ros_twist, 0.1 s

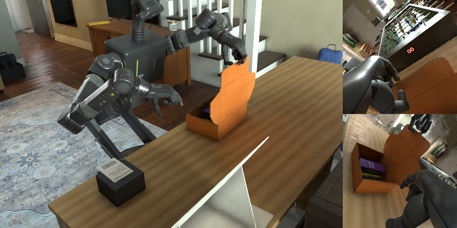R 523 -239 174, 17 29 -94, 49 80 34, 49, tips 15 3 125, 15 90 125, 6 43 74, -9 40 66, -21 39 59. L 642 19 291, 26 2 -97, -96 -6 -26, 10, tips 17 -29 106, 17 -65 108, 6 -44 74, -10 -40 66, -21 -39 59. Base. Camera 1283 -982 728, -63 61 -48, 72 69 -6

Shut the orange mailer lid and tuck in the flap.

right_twist: {linear: {x: 0.000, y: 0.000, z: 0.000}, angular: {x: 0.00, y: 0.00, z: 0.00}}
right_gripper: {position: 0.048}
right_thumb: {thumb_x: 0.000, thumb_y: 0.000, thumb_z: 0.000}
right_index: {index_x: 0.000, index_y: 0.000, index_z: 0.000}
right_middle: {middle_x: 0.000, middle_y: 0.000, middle_z: 0.000}
right_ring: {ring_x: 0.000, ring_y: 0.000, ring_z: 0.000}
right_little: {little_x: 0.000, little_y: 0.000, little_z: 0.000}
left_twist: {linear: {x: -0.003, y: 0.000, z: -0.006}, angular: {x: 0.00, y: 0.00, z: 0.00}}
left_gripper: {position: 0.007}
left_thumb: {thumb_x: 0.000, thumb_y: -0.012, thumb_z: 0.001}
left_index: {index_x: 0.001, index_y: 0.011, index_z: 0.001}
left_middle: {middle_x: 0.000, middle_y: 0.000, middle_z: 0.000}
left_ring: {ring_x: 0.000, ring_y: 0.000, ring_z: 0.000}
left_little: {little_x: 0.000, little_y: 0.000, little_z: 0.000}
cmd_vel: {linear: {x: 0.000, y: 0.000}, angular: {z: 0.00}}
